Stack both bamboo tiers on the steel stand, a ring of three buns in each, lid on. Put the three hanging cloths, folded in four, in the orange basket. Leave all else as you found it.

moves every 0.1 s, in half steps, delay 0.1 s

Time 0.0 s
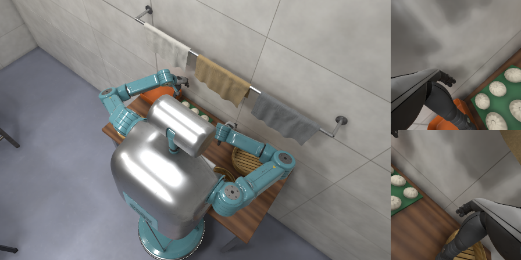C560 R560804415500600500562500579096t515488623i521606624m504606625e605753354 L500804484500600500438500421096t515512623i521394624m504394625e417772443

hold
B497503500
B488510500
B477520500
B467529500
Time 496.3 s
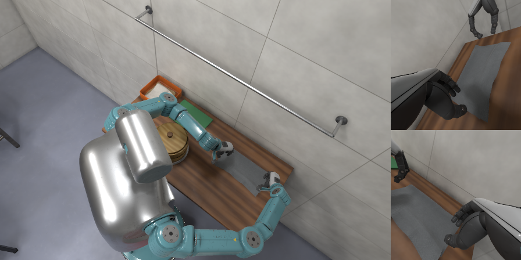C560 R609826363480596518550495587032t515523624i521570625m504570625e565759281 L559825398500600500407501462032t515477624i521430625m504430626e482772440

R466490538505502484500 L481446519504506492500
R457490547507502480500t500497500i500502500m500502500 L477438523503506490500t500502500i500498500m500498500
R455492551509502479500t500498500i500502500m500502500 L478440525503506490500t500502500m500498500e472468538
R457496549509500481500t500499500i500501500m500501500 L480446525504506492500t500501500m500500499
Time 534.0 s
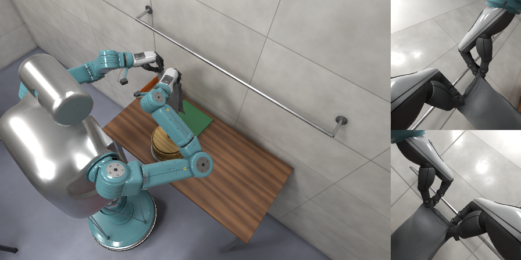C560 R489720441521583552532444576000t515541625i524551626m502547626e516732353 L473720457551583523425556465000t516462625i517449625m504453626e391747469

B517541535
B513533528
B509524521
B506514513
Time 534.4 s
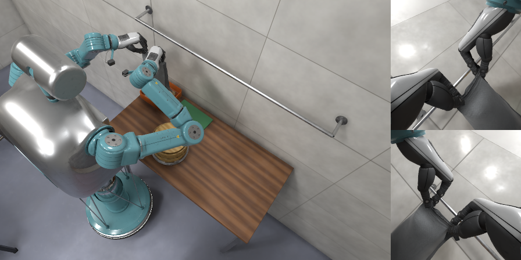C560 R473720466516583553524444579000t515541625i524551626m502547626e509732379 L456720479548583528429556458000t516462625i517449625m504453626e374747482

B503505505
hold
hold
hold
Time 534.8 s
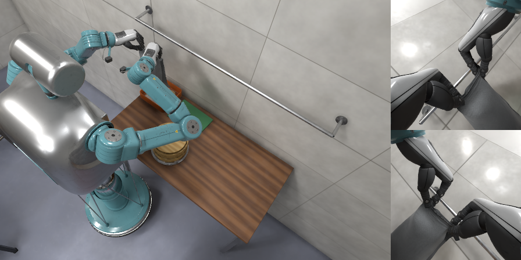C560 R474720466516583554524444579000t515541625i524551626m502547626e509732381 L456720479548583529429556458000t516462625i517449625m504453626e373747483

hold
hold
hold
hold
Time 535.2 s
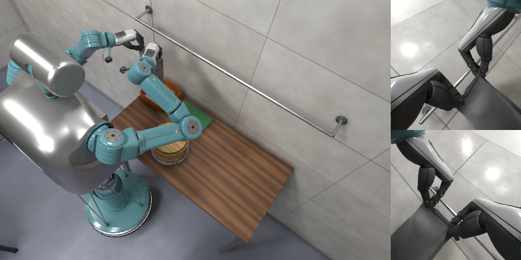C560 R473720466516583554524444579000t515541625i524551626m502547626e509732381 L456720480548583528429556457000t516462625i517449625m504453626e373747483

hold
hold
R500500500 L500500500
hold
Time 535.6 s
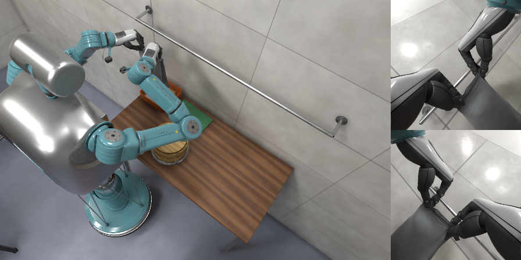C560 R473720466516583554524444579000t515541625i524551626m502547626e509732381 L456720480548583528429556457000t516462625i517449625m504453626e373747484

hold
hold
hold
hold
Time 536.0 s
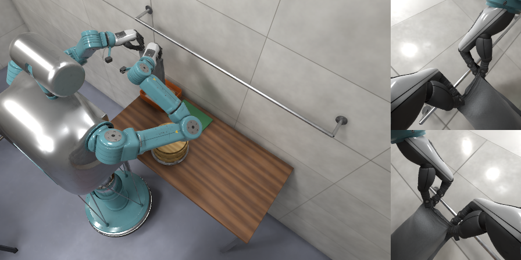C560 R473720466516583554524444579000t515541625i524551626m502547626e509732381 L456720480548583529429556457000t516462625i517449625m504453626e373747484

hold
hold
hold
hold
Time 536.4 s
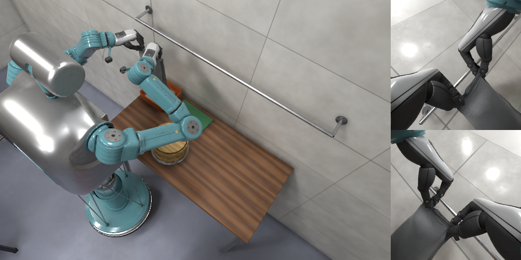C560 R473720466516583554524444579000t515541625i524551626m502547626e509732381 L456720480548583529429556457000t516462625i517449625m504453626e373747484

hold
hold
hold
hold
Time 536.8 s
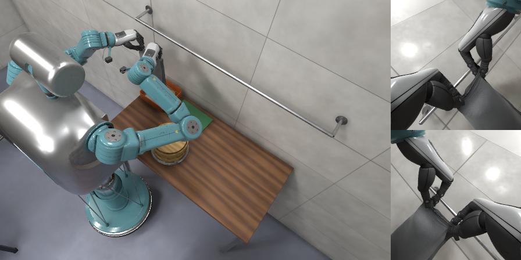C560 R473720466516583554524444579000t515541625i524551626m502547626e509732381 L456720480548583529429556457000t516462625i517449625m504453626e373747484

hold
R500502500 L500502502
R498512506498500500500 L496512506
R495524512 L493526512498500502500
R489538521496500500500 L489540521498498504500
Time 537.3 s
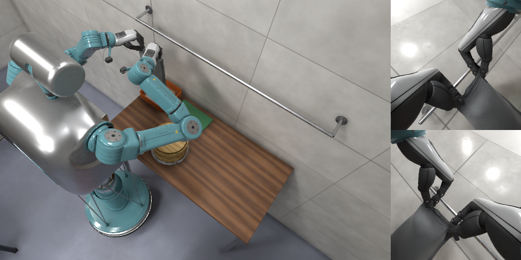C560 R473723467516583553524445580000t515541625i524551626m502547626e508733382 L455723481548583528429555457000t516462625i517449625m504453626e370748483

R487550525494498502500 L490550527498498506500
R488554527494498502500 L488554527496500506500
R490554527494500502500 L488554527496500504500
R488552527496500502500 L488554527496498504500
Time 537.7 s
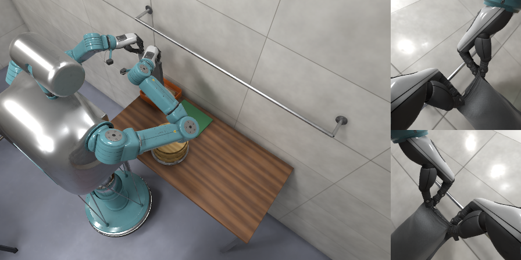C560 R470732472515585550524448582000t515541625i524551626m502547626e505739384 L453732485545585527427552456000t516462625i517449625m504453626e362753482

R488554529496498500500 L488554529498498504500
R488554529494498500500 L488554527498498506500
R488554527494498502500e487514509 L488554527498498506500
R489548525496500502500 L487550525496500504500
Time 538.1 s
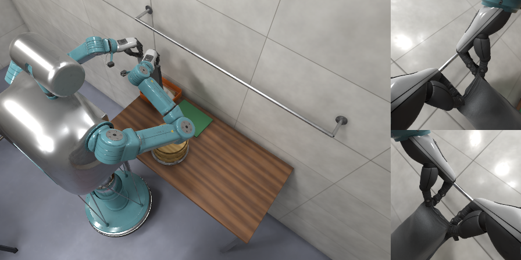C560 R468744478514588546524452584000t515541625i524551626m502548626e501743386 L450744491541587526426549454000t516462625i517449625m504453626e353757480

R491542521496500502500 L489544523496500504500
R493534516 L491534517
R495524512498498500500 L495524512
R496512506 L496514506500500502500
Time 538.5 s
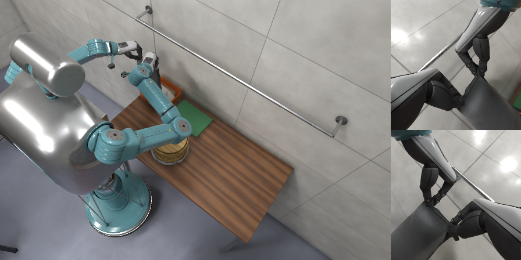C560 R466753482513589544525454585000t515541625i524551626m502548626e498746387 L448752495539589524425546453000t516462625i517449626m504453626e348759478

R500504500498500500500
L500500500
hold
R500498500
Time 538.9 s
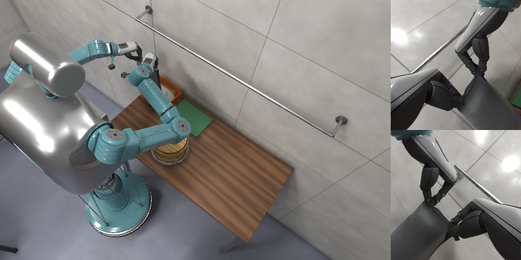C560 R465754483513589543524455586000t515541625i524551626m502548626e498746387 L448753496539589524424545453000t516462625i517449626m504453626e348759478

hold
hold
hold
hold
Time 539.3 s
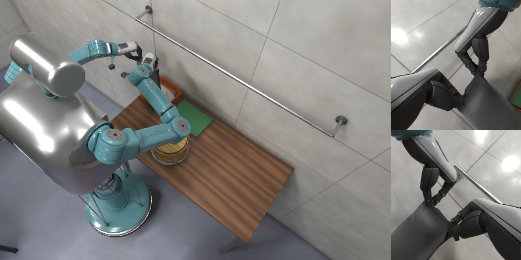C560 R465753483513589543524455586000t515541625i524551626m502548626e498746387 L448753496539589524424545453000t516462625i517449626m504453626e348759478

hold
hold
hold
R495500490 L494500492
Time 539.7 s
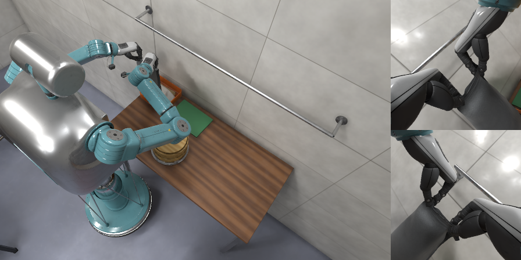C560 R465753483513589543524455586000t515541625i524551626m502548626e498746387 L448753496539589524424545453000t516462625i517449626m504453626e348759479

R489502483 L487502483
R482504473 L480502475
R478508469 L478504471
R478510469 L478506471
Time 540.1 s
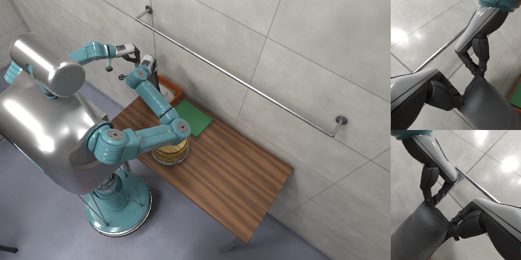C560 R462754478513589544524455586000t515541625i524551626m502548626e498748385 L444754491539589524424546453000t516462625i517449626m504453626e345760477

R480512473 L480510473
R482520475 L482514475
R483526477498500500500e499512486 L483522477498500502500e479506489
R485532481 L485528481e479506489
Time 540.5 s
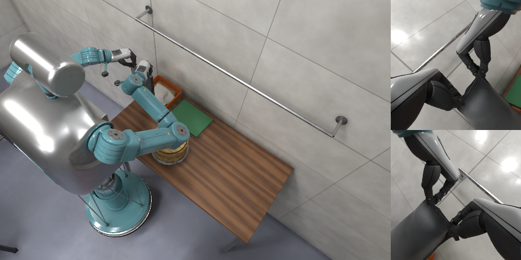C560 R458758472513589543524455586000t515541625i524551626m502548626e497751383 L440757485538589524424545453000t516462625i517449626m504453626e341762475

R489534487498500500500 L489532487498500502500e481508487
R493538490496500502500 L493534490e483510485
R498536494 L498534496500500502500e485508487
R500536498 L500536498
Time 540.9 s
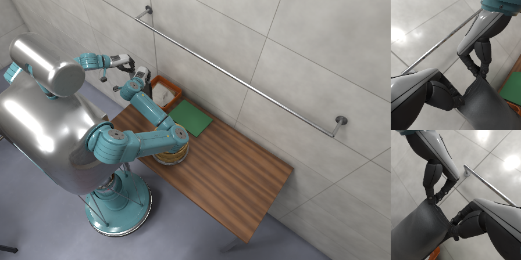C560 R456767470512590542525457587000t515541625i524551626m502548626e496754380 L439765483537590523424544452000t516462625i517449626m504453626e338764472

R500532500498500500500 L500534500498500502500
R500526500 L498528500498500502500
R498520500 L498520500
L500510500
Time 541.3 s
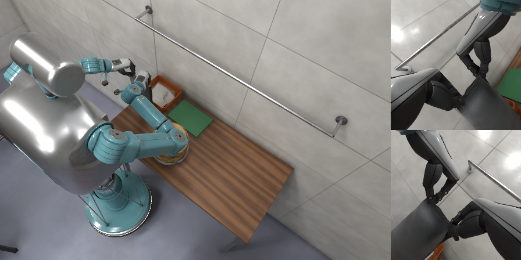C560 R456772470512591541525458587000t515541625i524551626m502548626e495757378 L438770483536591523423542452000t516462625i517449626m504453626e335766469

hold
hold
L500500500
hold
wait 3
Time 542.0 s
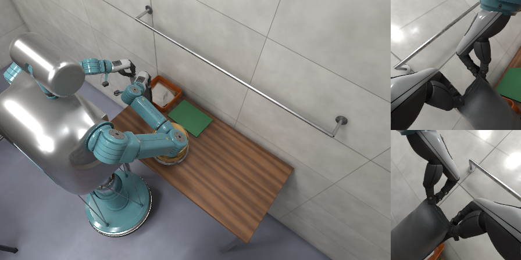C560 R456772470512591541525458587000t515541625i524551626m502548626e495757378 L439770483536591523423542452000t516462625i517449626m504453626e335766469

R502500500 L500500502
R506502506 L504500508
R511502513 L511502513
R515502521 L515502521
R520502527502498500500 L520504527502500498500
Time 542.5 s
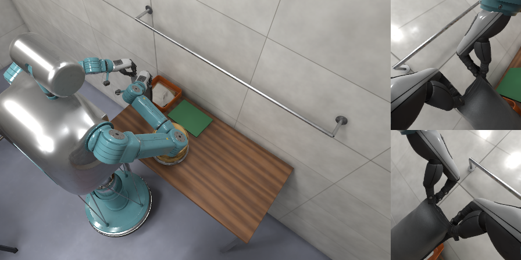C560 R458773472512591541525458587000t515541625i524551626m502548626e495756379 L441771486536591522423542452000t516462625i517449626m504453626e337765470

R522504529 L522504529
R524504527502500500500e504490506 L522504529502500498500
R522504527e504490508 L520504529
R522506527504500498500e502492508 L520506529502500498500
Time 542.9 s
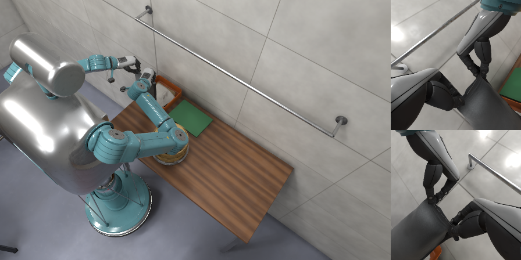C560 R463773478512590542525457587000t515541625i524551626m502548626e496754380 L445771492537590523424544452000t516462625i517449626m504453626e340765472

R522508529 L520508529
R522508527504500500500 L520508529502500498500
R522506527 L522508529502500496500
R522508527502500500500 L522508527
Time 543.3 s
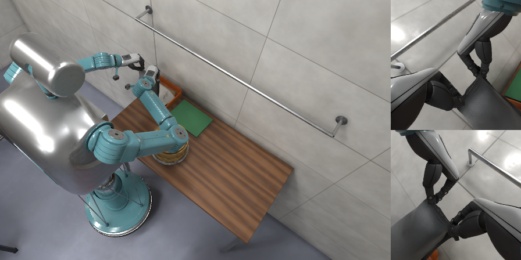C560 R467775485512589544524454586000t515541625i524551626m502548626e496754381 L450773498539589524425546453000t516462625i517449626m504453626e343764473

R522508527504500498500 L520510527502500498500
R520510527 L520510527502500498500
R520512527504500500500 L520510527
R520512527 L520512527502500496500
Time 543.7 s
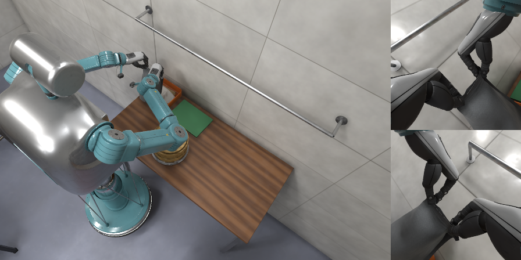C560 R472778491513588546524452584000t515541625i524551626m502548626e495753383 L455775504540588525425548453000t516462625i517449626m504453626e347764473

R520514525504500500500 L518516527
R520514525 L518516527502498498500
R520516525504500498500e497496510 L520516525502500498500
R520516525 L520516525502500496500
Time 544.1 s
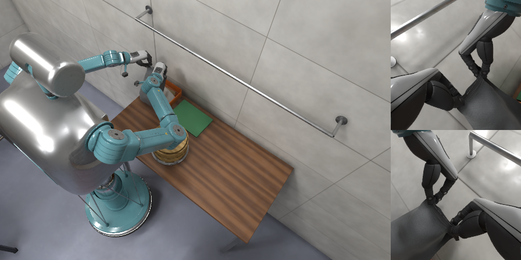C560 R476780496514587548524450583000t515541625i524551626m502548626e493753385 L458778509542587526426549454000t516462625i517449625m504453626e350764473

R517518521502500500500 L515516523
R513516517502500500500 L513516519502500498500
R511512513 L511512513
R509510509 L507510510
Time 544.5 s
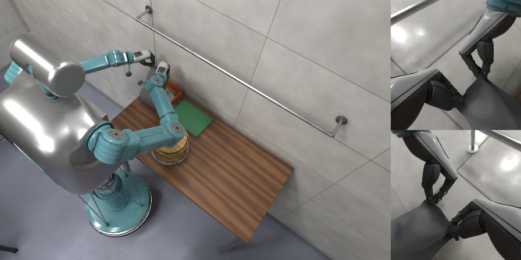C560 R479784500514586549524449583000t515541625i524551626m502548626e492753387 L462782514544586527427551454000t516462625i517449625m504453626e353764473

R504504506502500500500 L504506506
hold
R500500500
hold
hold
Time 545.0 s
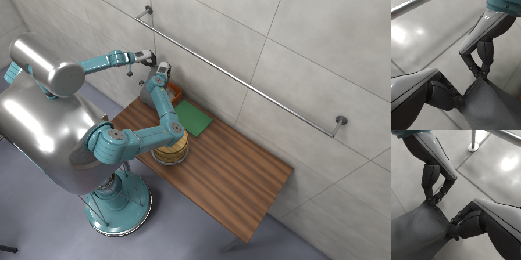C560 R480784501514586550524448582000t515541625i524551626m502548626e491753388 L462782514543586527427551454000t516462625i517449625m504453626e353764473

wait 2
R504502504 L502502504502500498500
R506502508502500500500 L505502510
R511504513506500498500 L509504513504500496500
R513504515506500498500 L513504515504500494500
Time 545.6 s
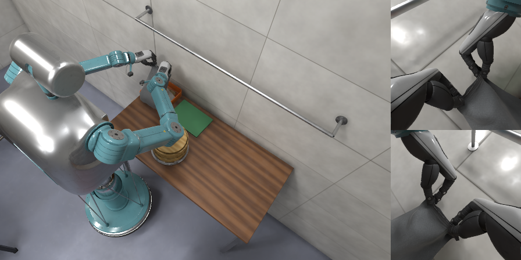C560 R481785503515585551523447581000t515541625i524551626m502548626e491754388 L463783516545585528428553455000t516462625i517449625m504453626e354764473

R513506515506500498500 L513506517504500494500
R513504517506500500500 L513504519504500496500
R511506515506498500500 L511504517504500496500
R511504513506498498500 L511504513502500496500
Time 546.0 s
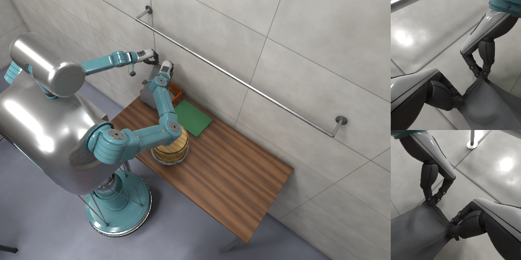C560 R484786506515582555523443579000t515541625i524551626m502547626e488754390 L466784520548582530430557457000t516462625i517449625m504453626e357764473

R509504509504500498500 L509504511502500496500
R506502508 L506502508
R504500504502500500500
L500500502
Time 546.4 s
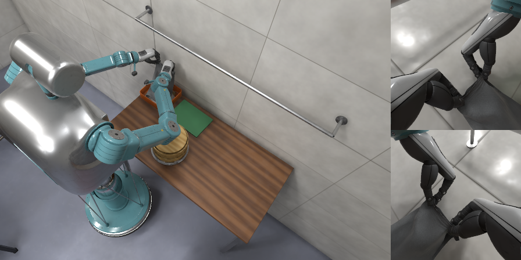C560 R485786508516581556522441578000t515541625i524551626m502547626e487755391 L467784521550581531431558457000t516462625i517449625m504453626e358764473

R500500500
hold
hold
hold
hold
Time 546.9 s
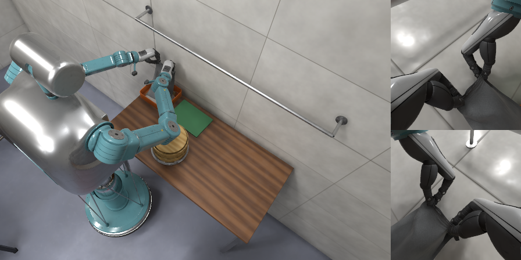C560 R485786508516581557522441578000t515541625i524551626m502547626e487755391 L467784521550581531431558457000t516462625i517449625m504453626e358764473

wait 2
R502508502 L500508502
R502516504498500500500 L502516504500498500500
R504524504496500500500 L502524504498498502500
R504528504496498502500 L502528504
R504532504496498502500 L502530502498500504500
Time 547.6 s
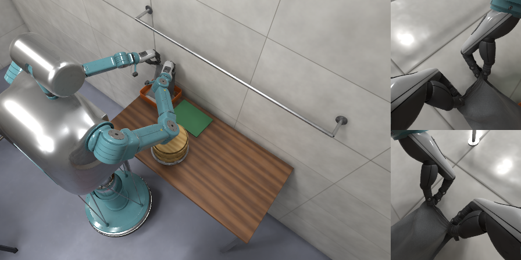C560 R486790509516582555522443579000t515541625i524551626m502547626e485755392 L468788522549582531431557456000t516462625i517449625m504453626e360765472

R502530502496498500500 L502532502498498504500
R500530500496498500500 L502530502498498504500
R500530500496498502500 L500530500498498504500
R498528500494498502500 L498528498496498506500
